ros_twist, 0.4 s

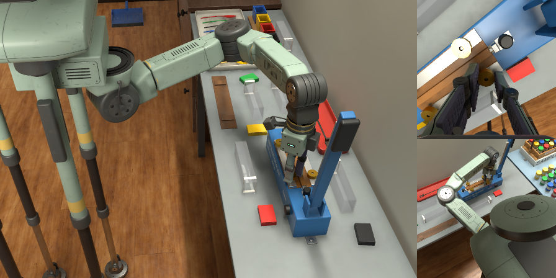R 656 -226 101, 0 0 -100, -59 -81 0, 23. Base. Camera 354 -1019 921, 9 75 -66, 99 -11 1

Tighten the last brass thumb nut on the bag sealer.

twist: {linear: {x: -0.001, y: 0.000, z: 0.000}, angular: {x: 0.00, y: 0.00, z: -0.51}}
gripper: {position: 0.038}
cmd_vel: {linear: {x: 0.000, y: 0.000}, angular: {z: 0.000}}
